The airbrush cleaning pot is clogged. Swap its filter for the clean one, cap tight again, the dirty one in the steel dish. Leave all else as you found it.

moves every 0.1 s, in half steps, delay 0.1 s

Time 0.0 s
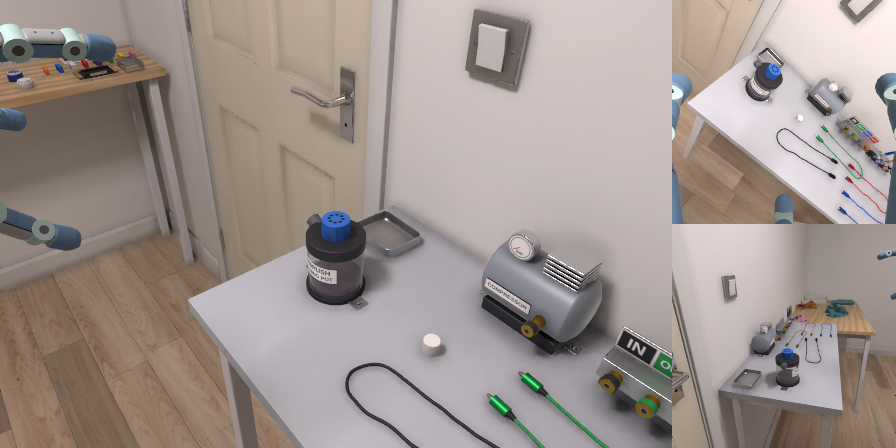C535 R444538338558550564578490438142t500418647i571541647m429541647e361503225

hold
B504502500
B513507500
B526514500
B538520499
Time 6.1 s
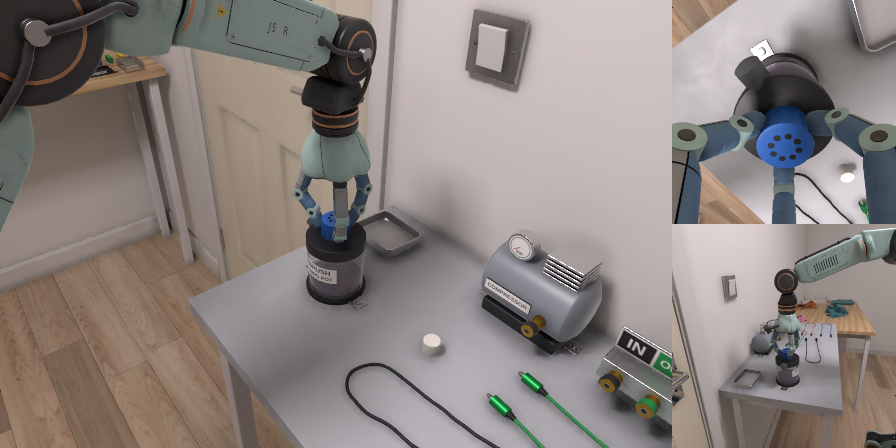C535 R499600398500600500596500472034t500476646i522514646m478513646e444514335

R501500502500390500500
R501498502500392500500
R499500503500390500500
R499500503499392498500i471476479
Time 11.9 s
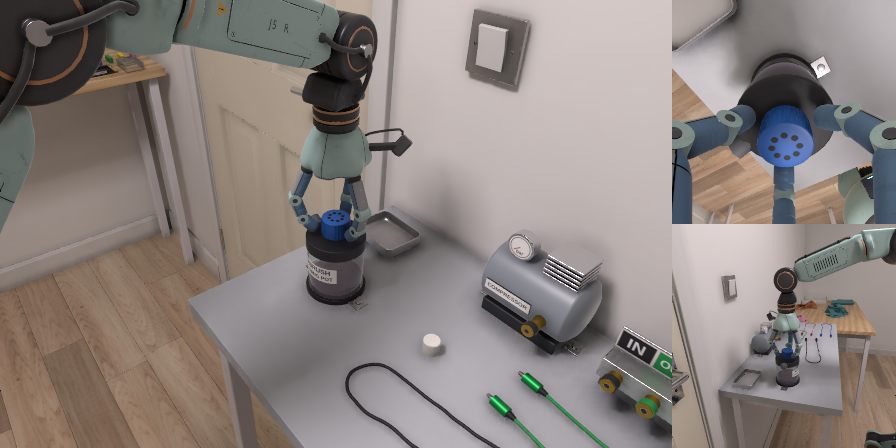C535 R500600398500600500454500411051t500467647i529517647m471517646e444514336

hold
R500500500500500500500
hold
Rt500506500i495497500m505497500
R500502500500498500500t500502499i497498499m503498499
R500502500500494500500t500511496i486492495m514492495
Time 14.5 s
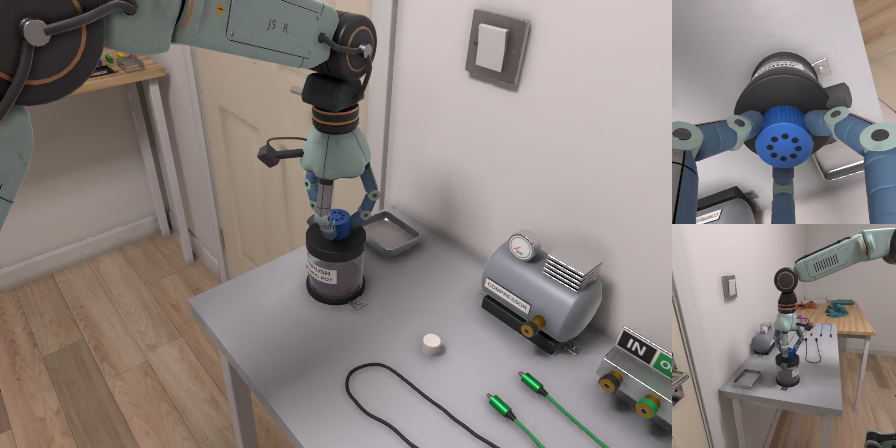C535 R499600398500600500522500598034t500475645i522513645m478512645e444514335

R501498502500390500500
R499498503500390500500
R499498503500390500500
R500498500500390500500t500523488m529485482
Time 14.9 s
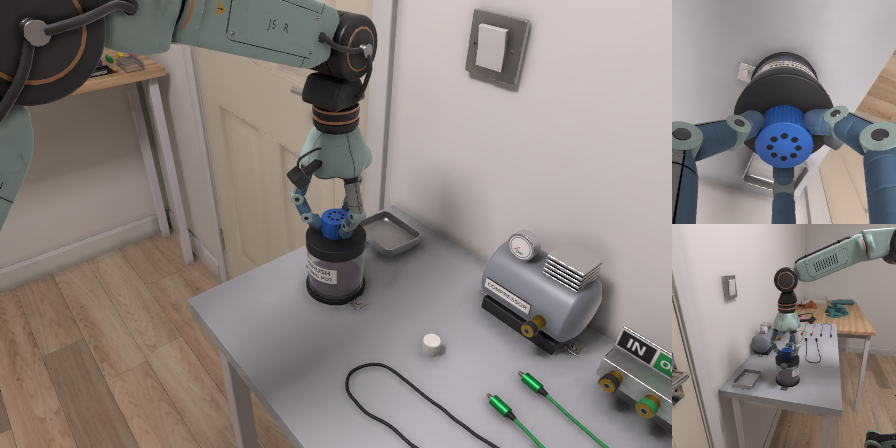C535 R500599398500600500443500582034t500475645i522512645m478512645e444514335

R500498500498388501500
R498498501498390501500
R498498501500390500500
R500498500500390500500
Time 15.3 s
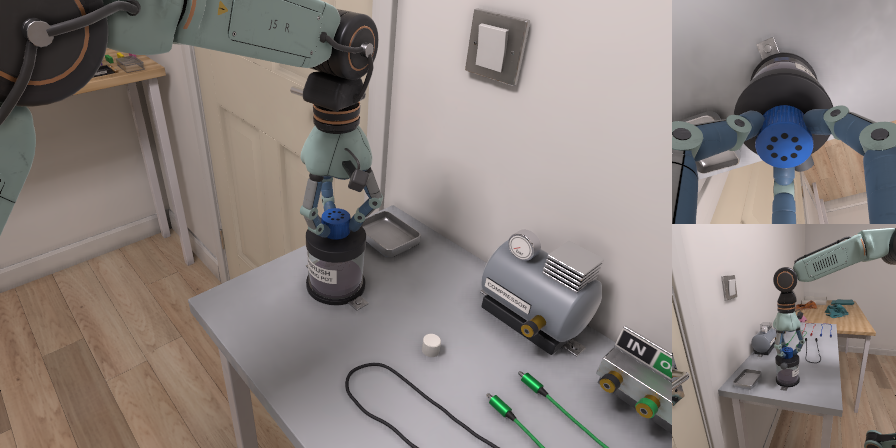C535 R499599398499600500401500514034t500475645i522512645m479512645e444514336

R500498500500390500500
R500498500500398500500
R500498500500436500500
R500498500500478500500
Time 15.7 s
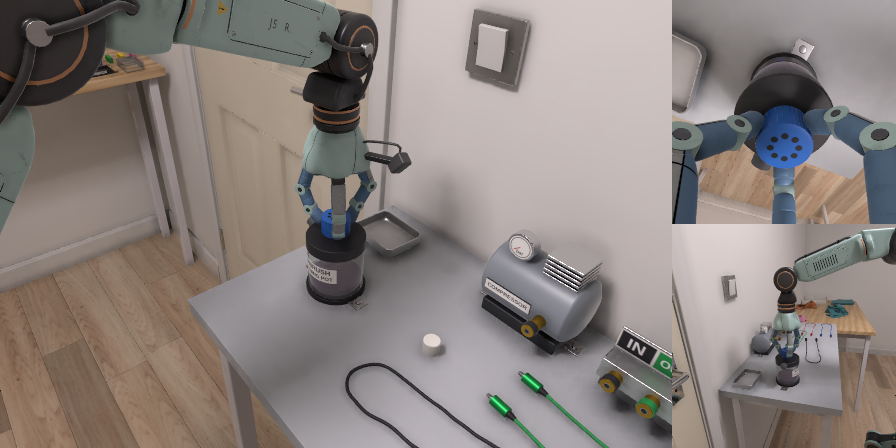C535 R499599398500600500416500446034t500475645i522512645m478512645e444514336

Ri470484481m529484483
hold
Rt500518492i476487487m522488488
R498498501499502498500t500506498i491495497m508496497
R499498503499504498500t500499500i501500500m499500500
R501500502500504500500t500497500i502501500m497501500
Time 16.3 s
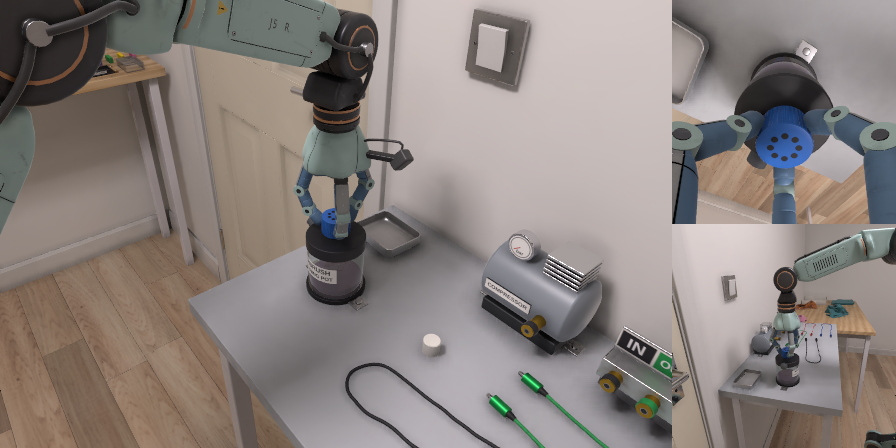C535 R500599398500600500421500438035t500475645i522512645m478513645e444514336

R500500500500504500500t500496500i502502500m497502500
R500500500502510499500
R500500500502522499500t500499500
R500500500500556500500m499500500
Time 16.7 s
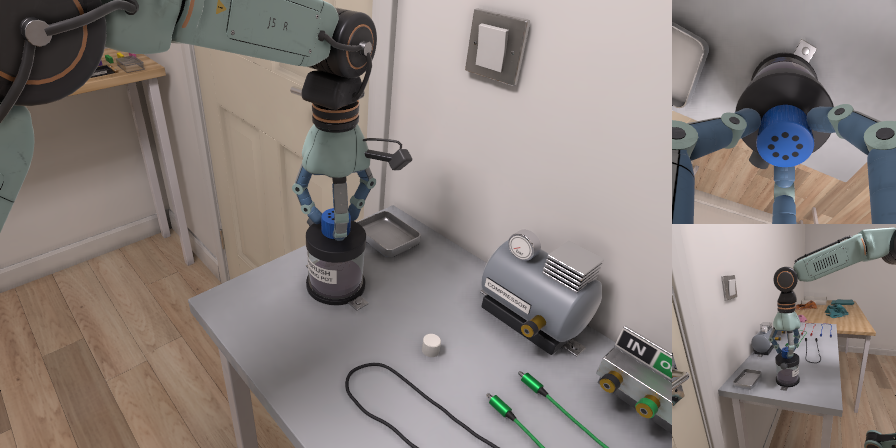C535 R499599398500600500418500442042t500471645i526514646m475515645e444514335

R500500500500590500500
R500500500500606500500t500499500i502501500m498501500
R500500500500610500500t500498501m497501501
R500500500500612500500t500497501i502501500
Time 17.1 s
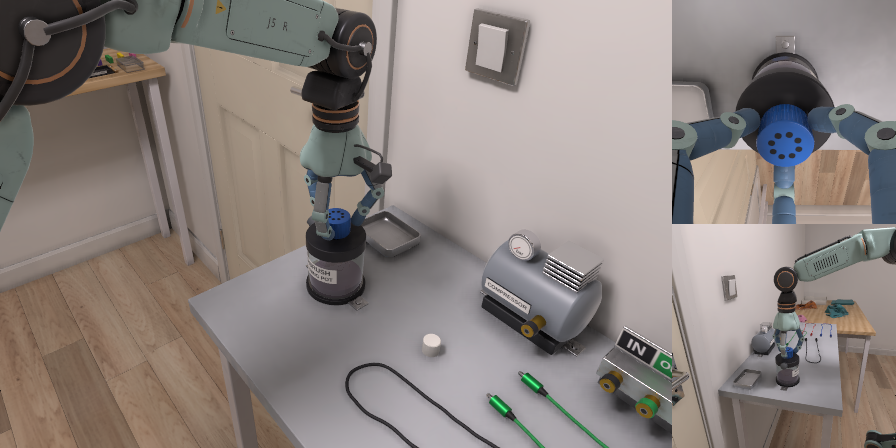C535 R500599398500600500400500497043t500470645i526515646m474515645e444514335

R500500500502610499500m498501501
R500500500502610499500i501501500
R500500500500604500500t500499500m499501500
R500500500500566500500
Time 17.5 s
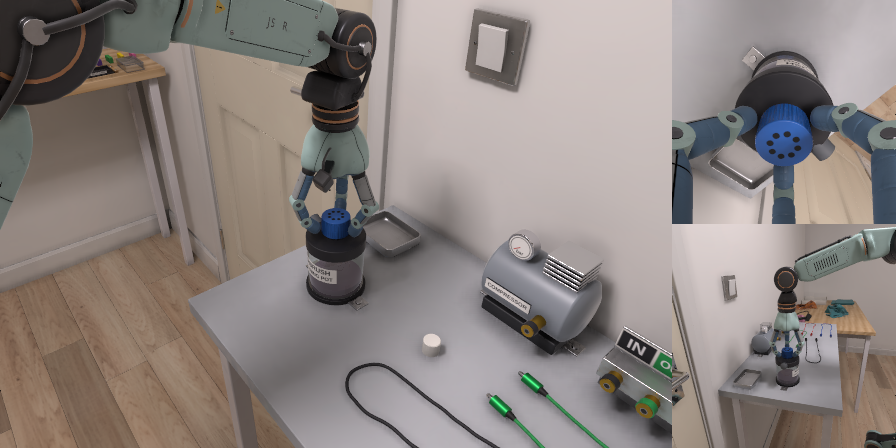C535 R500599398500600500431500572048t500468646i528516646m472516646e444513335

R500500500500522500500t500499500
R500500500
hold
Rt500505500i496498500m505497500
R498500501t500502500i498499500m503498500
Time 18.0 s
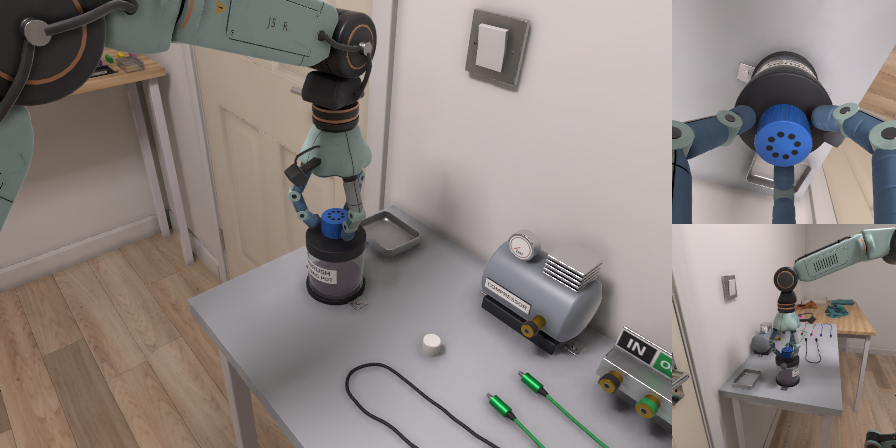C535 R500599398500600500455500589050t500467646i528516646m471517646e444514336

R498500501500496500500t500510497i487492495m514492495
R500500500500488500500t500504500i497498500m504498500
R500500500500474500500t500498501i498499501m503498501
R500498500500440500500t500506499i493496499m507496498
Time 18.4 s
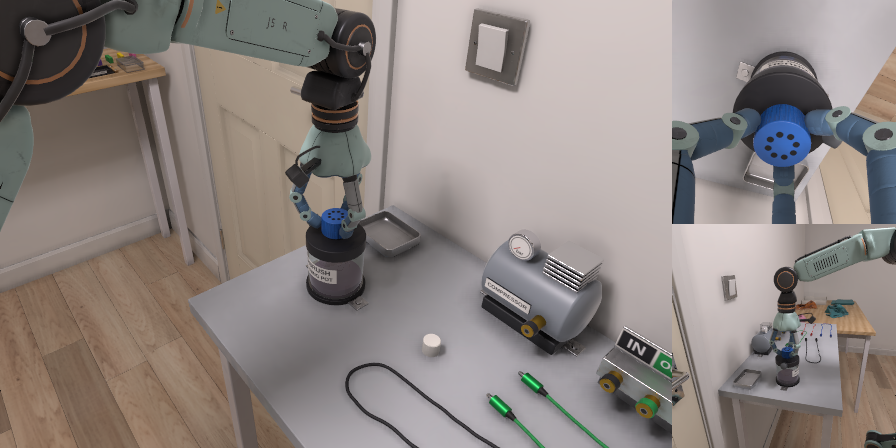C535 R499599398500600500451500587038t500472646i523513645m478513645e444514336

R500500500500408500500t500517493i480488490m521488489
R500500500498392501500t500527487i469482480m532483479
R500500500498390501500i470482480
R500498500500390500500t500523488
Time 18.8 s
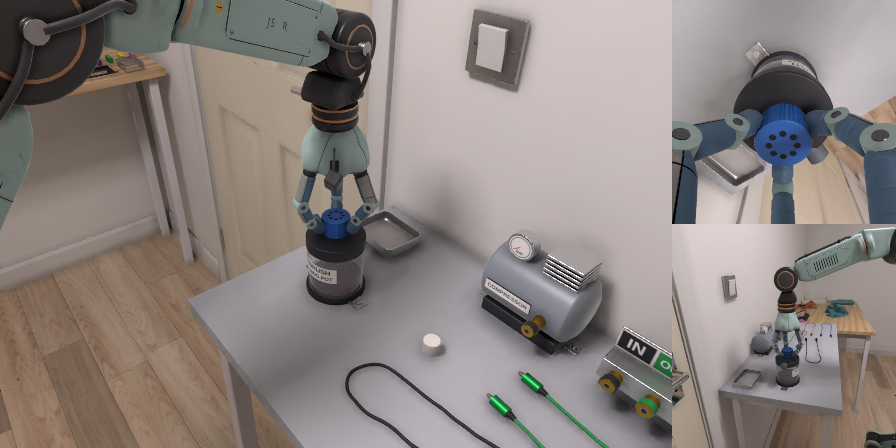C535 R499599398500600500415500553035t500473646i522513646m478511646e444514336

R500498500500390500500i470482480
R500494500500390500500t500523489m530485481
R500492500500396500500
R500494500500434500500
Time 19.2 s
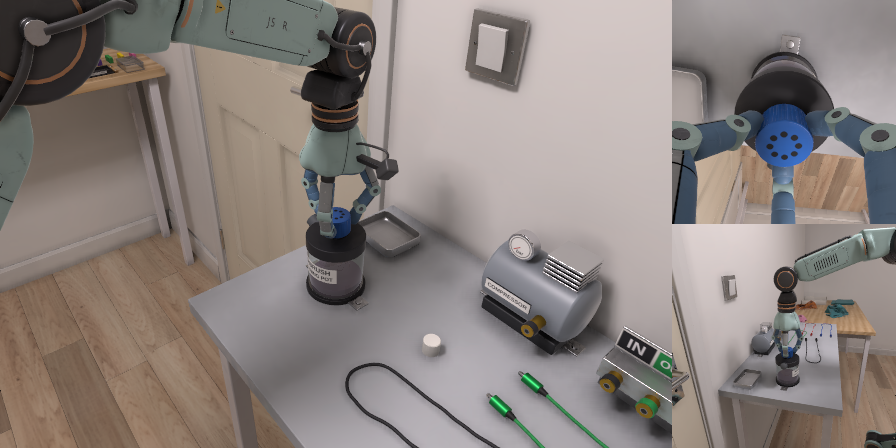C535 R499599398500600500407500464034t500474645i522514645m479511645e444514335

hold
R500500500500496500500
hold
hold
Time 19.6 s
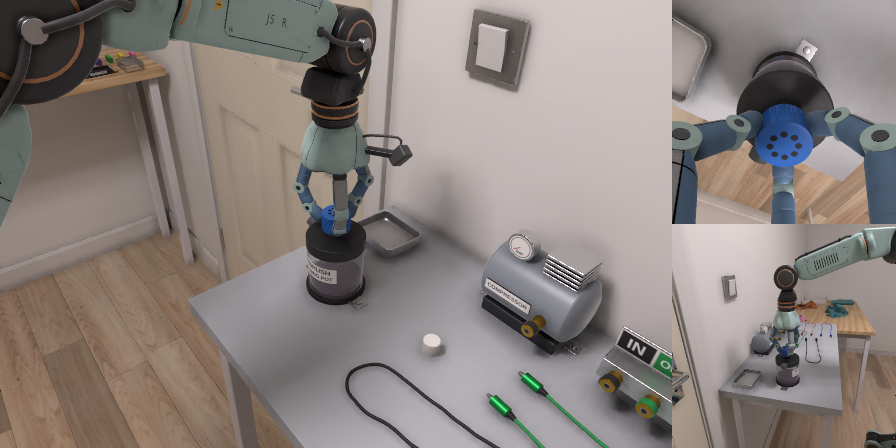C535 R499598398500600500421500438034t500474645i522514645m479511645e444513335

R500494500
R500488500
R500482500
R498476496
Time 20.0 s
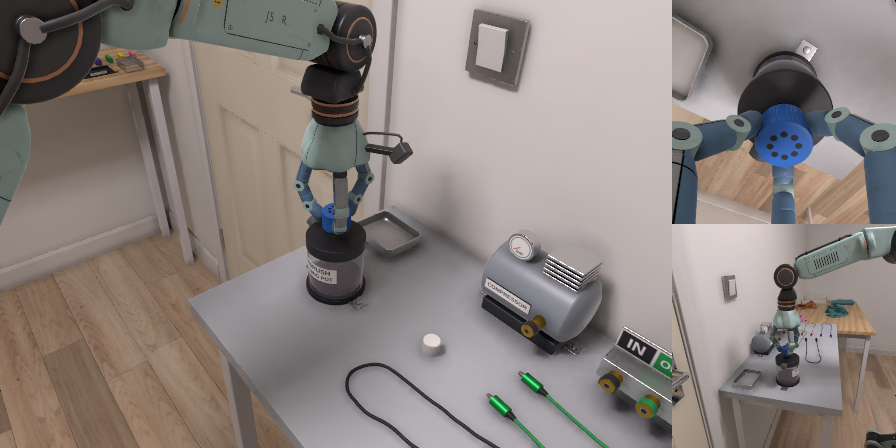C535 R499597398500600500421500438034t500474645i522514645m479511645e444513335

R490466487500502500500i469481479m531488481
R479460470
R463480448500506500500i471479480m531491482
R453510433500508500500
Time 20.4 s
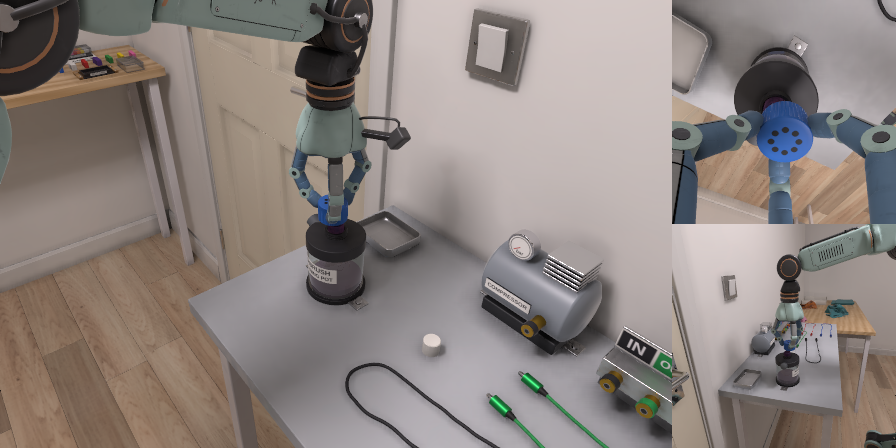C535 R497590395500600500421500439034t500475645i521516645m479508645e441510331

R452538431498510501500i472477480m531492482
R456556436498512501500
R461566442500512500500
R466574449501510502500m529492483
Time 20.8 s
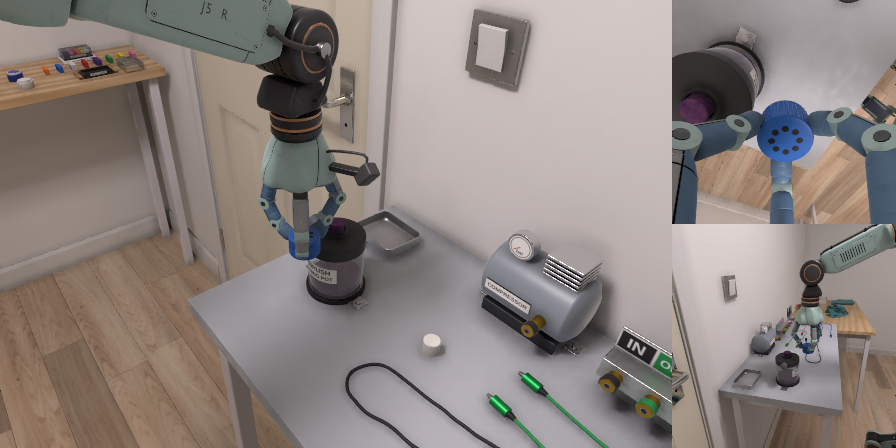C535 R487597381500600500416500445034t500475645i523515646m480509644e432503321

R472582458501510502500
R477584466498508501500
R485574480498506501500t500521490i468480479m527491485
R492562490
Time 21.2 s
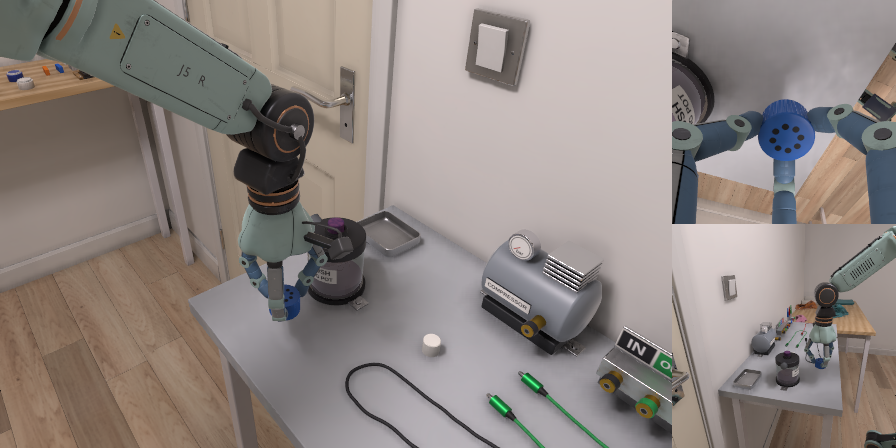C535 R481614371500600500413500451034t500475645i525514646m482511644e432502319

R497546497
R500528500
R500516500i467481478
R500510500
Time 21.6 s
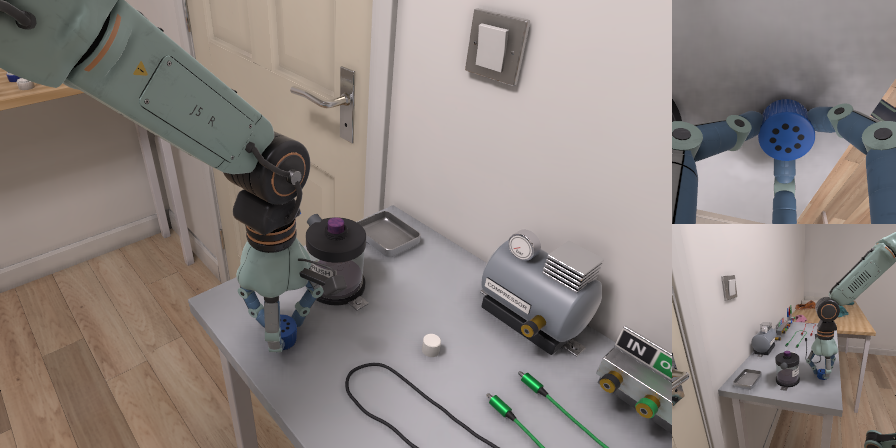C535 R480624370499600500412499453034t500475645i525514646m482511644e435505322

hold
R499508498500500500500
hold
hold
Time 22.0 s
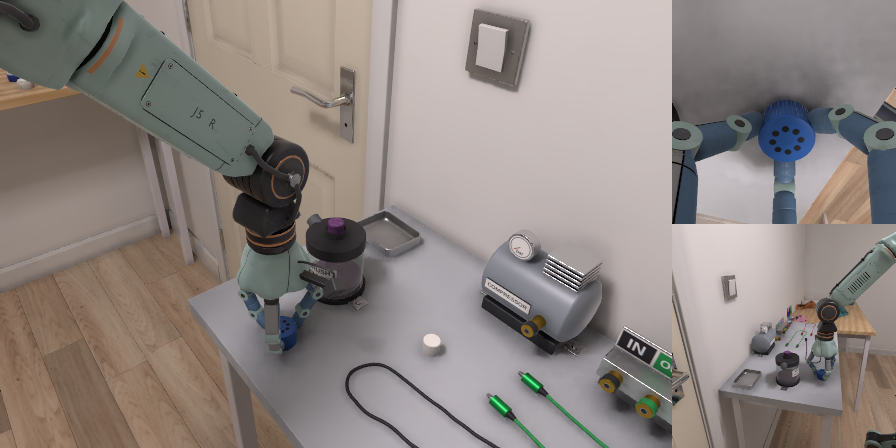C535 R480625370500600500412500453034t500475645i525514645m482511644e435505323

R500500500
hold
Rt501521490i467481479m526491486
hold
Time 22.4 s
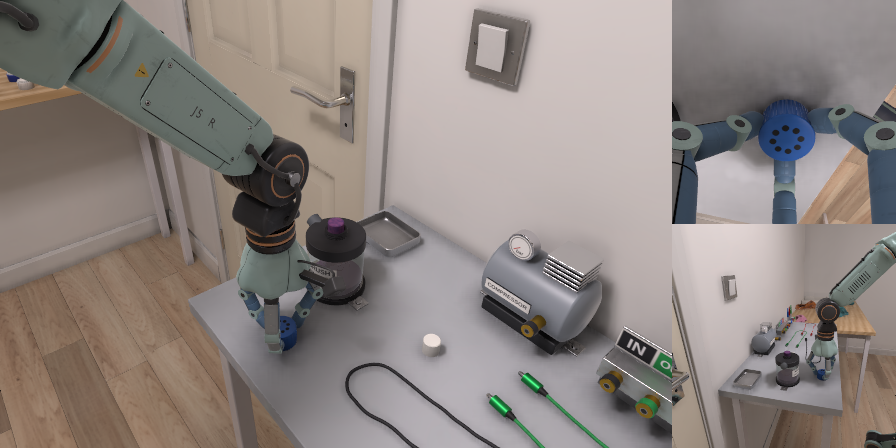C535 R480625370500600500412500453034t500475645i525514645m482511644e435505322

R500500500
hold
hold
Rt501520491
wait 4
R500504500500502500500t501516493i472484484m520492490
R499508498t500506498i488493496m508497497
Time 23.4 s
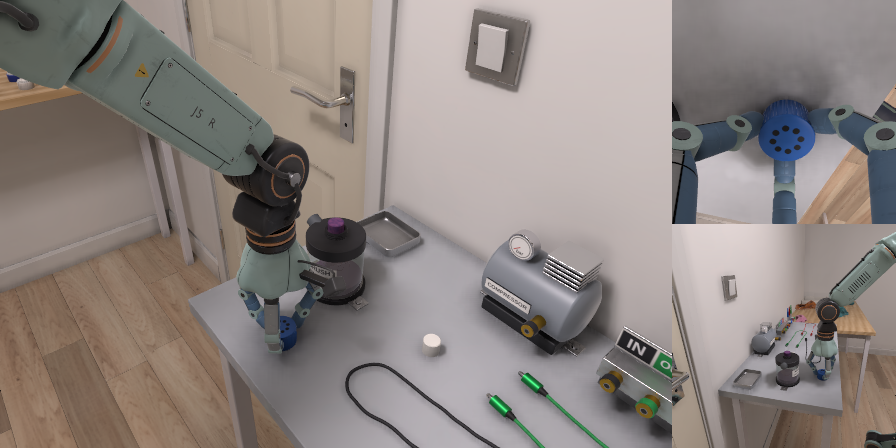C535 R480625370500600500412500453034t500475645i525514645m482511644e435505322

R499508498t500499500i501500500m499500500
Rt500497500i502501500m498502500
R499504498t500496500i504502500m496503500
R500494500t500496500i503502500
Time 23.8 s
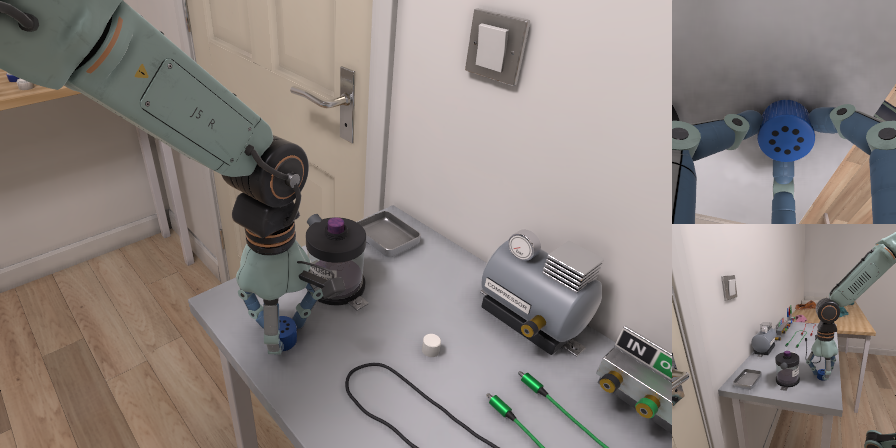C535 R480625370500600500412500453038t500473645i527515645m480511644e435505323

R500474500500498500500
R500454500t500497501i501501501m494503501
R505430507t500497501m494503502
R511414515t500497501i501500501m494503502
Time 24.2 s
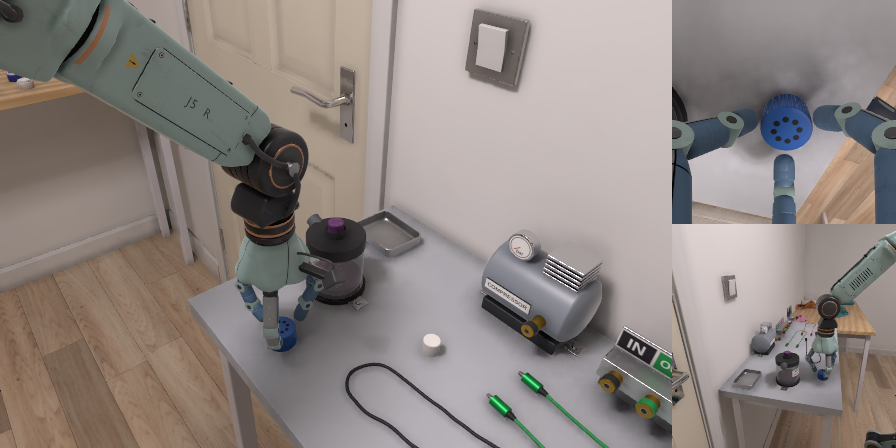C535 R480620370500600500412500453046t500469645i529517645m476514645e433503320

R522408532500502500500m496502501
R532412547t500498501
R543424562500502500500
R549438573500502500500
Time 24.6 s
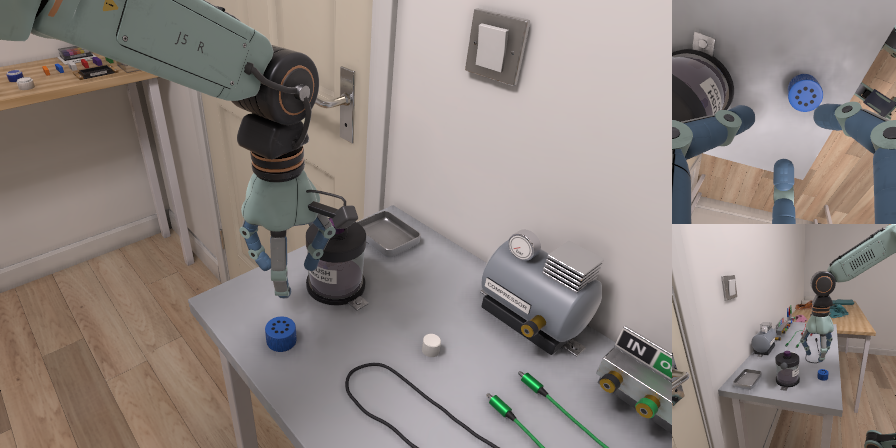C535 R484601376500600500412500453052t500466646i530517646m470517646e430502318

R557458580500504500500i500501500
R557480580
R544504564
R527522541
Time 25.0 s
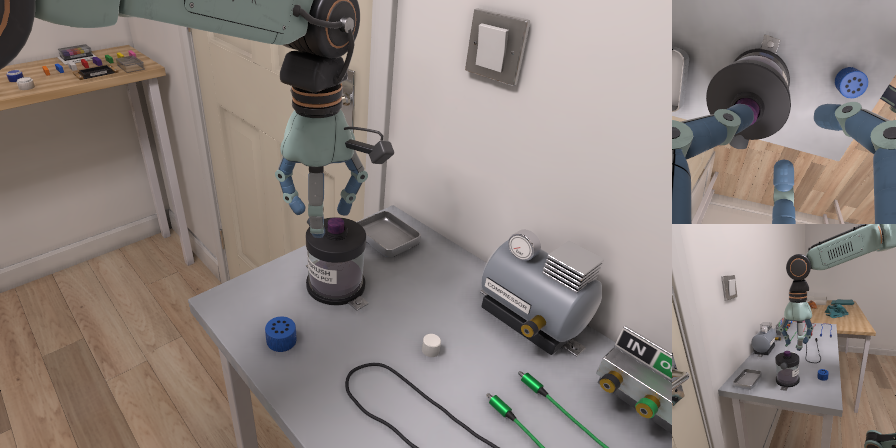C535 R495591393500600500411500455054t500465647i530517646m470517646e439509330

R514518518
R504508505
R500502500
hold
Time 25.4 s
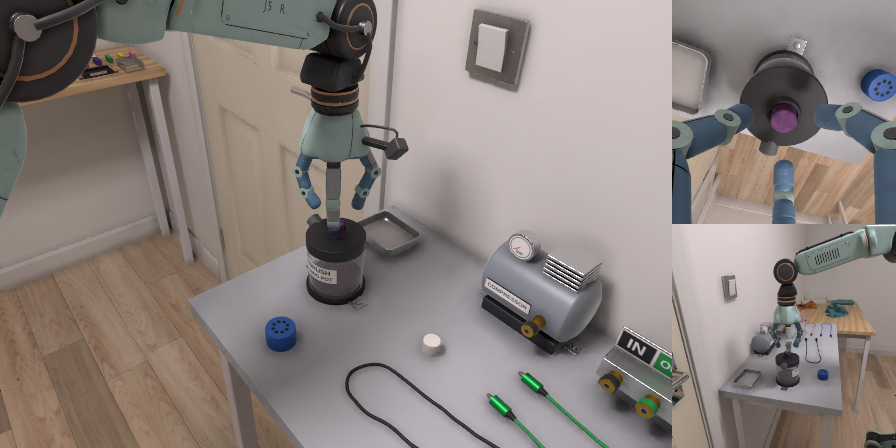C535 R499594398500600500411500455054t500465647i530518646m470517646e443513335

R500502500t500505500i496497500m504498500
R500510500
R500520500t500505500
R501522502t500505500i496498500m504498500
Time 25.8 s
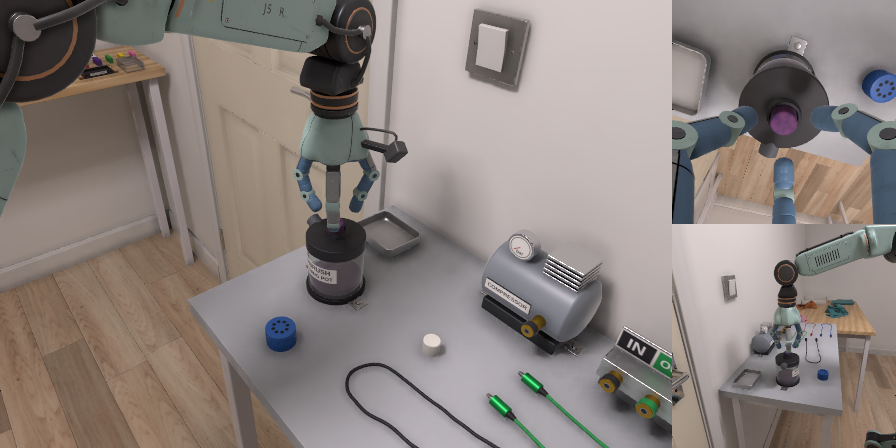C535 R499595398500600500411500455046t500469647i527516646m473516646e443513335

R501520502t500505500i496498500m504498500
R500514500t500505500i496498500m504498500
R500508500t500505500i496498500m504498500
R500504500t500505500i496498500m504498500
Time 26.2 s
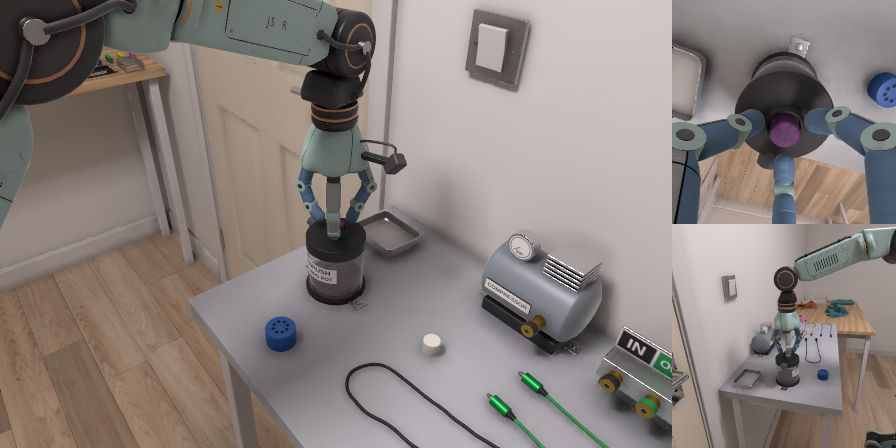C535 R499599398500600500411500455036t500475647i523513646m477513646e444514335

Rt500505500i496498500m504498500
Rt500505500i496498500m504498500
Rt500505500i496497500m504498500
R500496500t500505500i496497500m504498500
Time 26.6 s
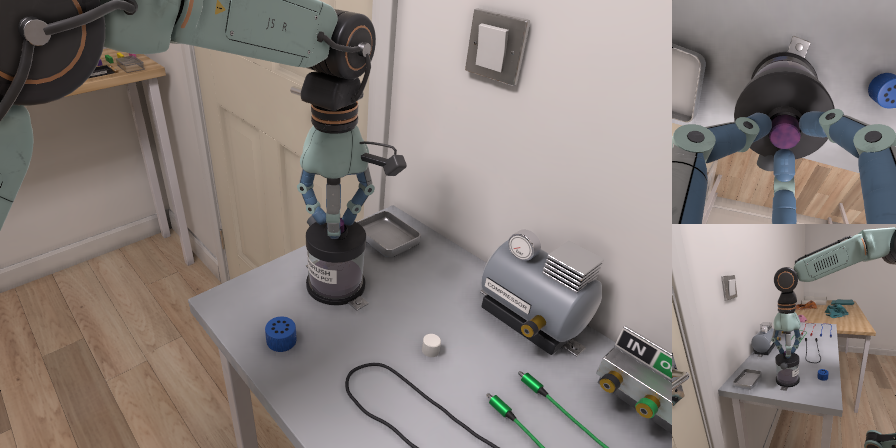C535 R499599398500600500411500455026t500481647i519511646m481511646e444514336

R500490500t500505500i496497500m504497500
R500480500t500500499i500500499m504497500
R501470502502500499500t500502499i498499499m500499500
R510462513507498495500t500505498i494496497m504498498
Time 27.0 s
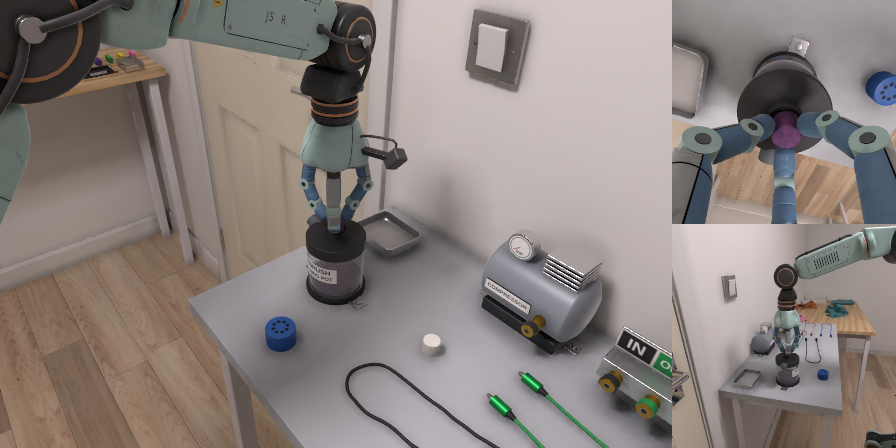C535 R499596398500600500411500455022t500483647i518510647m484509647e444513335

R520460528513496488500t500509497i490494496m508496496
R527480541518494482500i491494496m508496496
R532504547522492476500
R536524550526492474500m508495496
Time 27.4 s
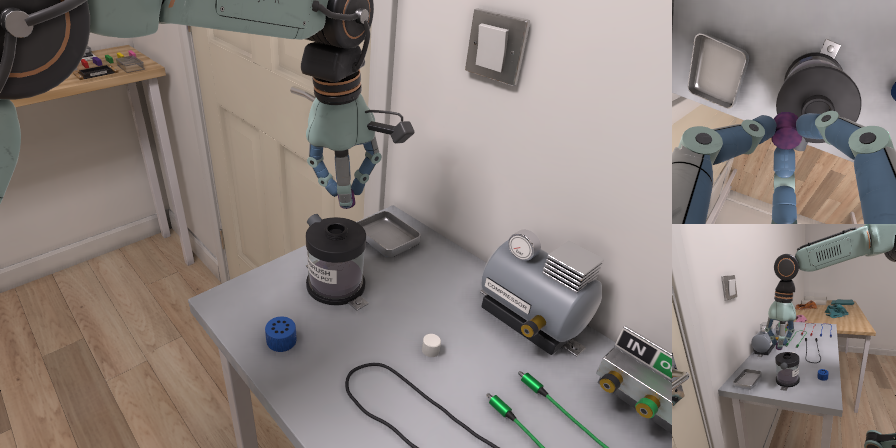C535 R504590406510599511413514453019t500484647i516510647m485509646e442512334

R537536552524490475500t500508496i490493495m509495495
R543552558516488481500t500509496i489493495m510494495
R546566565507486486500
R546574563503486490500i488492494
